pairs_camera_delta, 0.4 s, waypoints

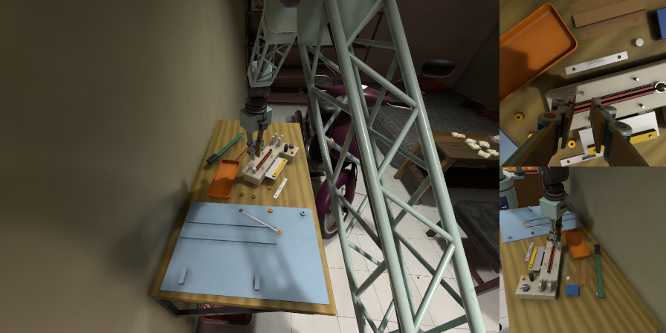R 26 -63 985, 0 72 69, 79 -42 44, 25. Camera 760, 0 -74 -68

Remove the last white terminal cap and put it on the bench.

position x=-2 y=+42 z=-21 rotation rx=-1.4 ry=-16.3 rz=-14.9
